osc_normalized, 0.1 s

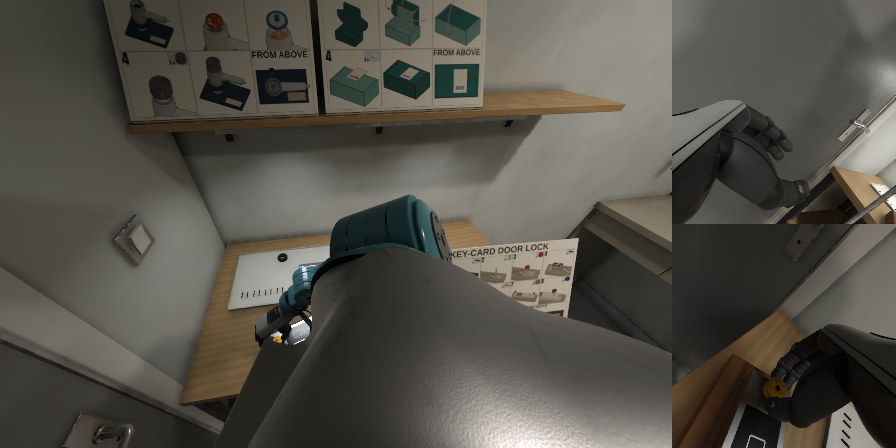R 266 -297 910, 0 0 -100, 87 50 0, 17, tips 13 30 124, 23 63 124, 6 61 124. L 117 266 950, 34 -92 -18, -94 -35 -1, 38, tips 15 -20 124, 21 -74 125, 4 -74 125. Base. Head -76 40. Camera 43 -84 1556, 19 -74 -65, -97 -25 0

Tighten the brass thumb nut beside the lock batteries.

[0.004, -0.007, 0.001, -0.001, -0.002, -0.310, 0.96, 0.000, 0.000, 0.000, 0.000, 0.000, 0.000, 0.000, 0.000, 0.000, 0.000, 0.000, 0.000, 0.000, 0.000, 0.000, 0.19, 0.000, 0.000, 0.000, 0.000, 0.000, 0.000, 0.000, 0.000, 0.000, 0.000, 0.000, 0.000, 0.000, 0.000]
